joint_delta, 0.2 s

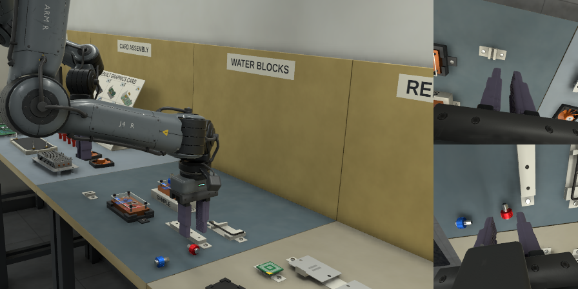R joints -18 7 7 99 -46 -78 -51, 294 -276 60, 0 0 -100, 100 2 0, 34. L joints 20 48 -65 112 -70 -50 134, 250 212 117, 0 -1 -100, 0 100 -1, 18. Torso joints 646. Base. Camera -278 -1084 505, 59 76 -25, 79 -61 3

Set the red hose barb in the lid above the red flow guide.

R507531475456540543476500 L539436464494432478596500
